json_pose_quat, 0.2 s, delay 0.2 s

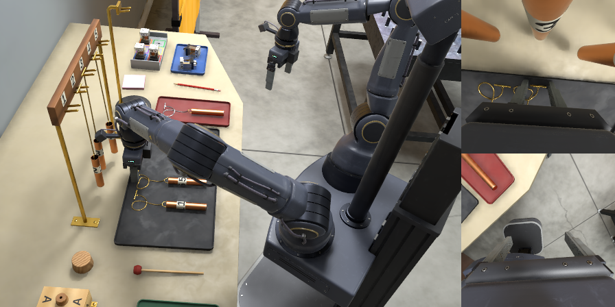R 391 -212 154, 0 0 -100, 0 -100 0, 110. L 546 294 17, 3 2 -100, 58 -81 0, 41. Camera -98 844 966, 36 -60 -72, -81 -58 8
{"right": {"position": [0.391, -0.212, 0.154], "rotation": [0.000, 1.000, 0.001, -0.001], "gripper": 0.110}, "left": {"position": [0.546, 0.294, 0.017], "rotation": [0.007, -0.952, -0.304, -0.018], "gripper": 0.041}}

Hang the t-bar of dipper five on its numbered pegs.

{"left": {"rotation": [0.000, -0.953, -0.304, -0.001], "gripper": 0.035}}
